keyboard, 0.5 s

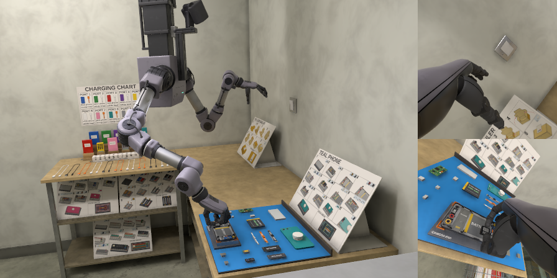R 6 600 1149, 0 100 1, 100 0 1, 5, tips 15 31 109, 22 59 110, 5 44 69, -11 41 61, -27 39 55. L 288 221 2047, 38 91 18, -92 35 18, 96, tips 15 12 123, 26 -105 124, 5 -106 125, -16 -106 122, -40 -102 103. Base. Camera 665, -1 22 98, 100 5 0

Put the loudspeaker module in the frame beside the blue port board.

R> d8 f15 s38 x4
